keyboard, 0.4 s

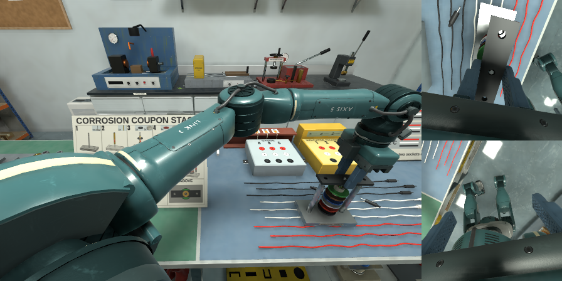R 292 51 55, 0 100 0, 72 0 -69, 110. L 355 335 317, -1 100 0, -3 0 -100, 31. Base. Head 44 34. Camera 500, 0 56 83, 100 0 0

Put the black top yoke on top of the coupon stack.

L> f9 x9
